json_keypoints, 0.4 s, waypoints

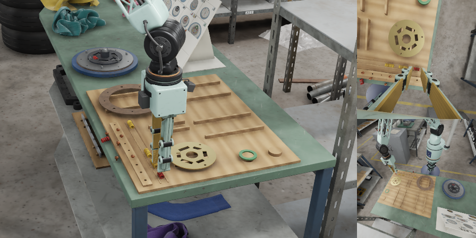R 822 80 68, -1 1 -100, 64 -77 -1, 32. Base. Camera 1234 -1117 919, -26 83 -50, 95 32 4
{"arm": {"points": [822.2, 79.4, 188.2, 805.0, 100.1, 68.4, 838.1, 60.2, 67.9]}, "base": [0.0, 0.0, 0.000]}

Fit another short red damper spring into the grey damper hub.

{"arm": {"points": [822.2, 81.1, 160.4, 805.7, 101.3, 40.5, 838.6, 61.2, 40.4]}}
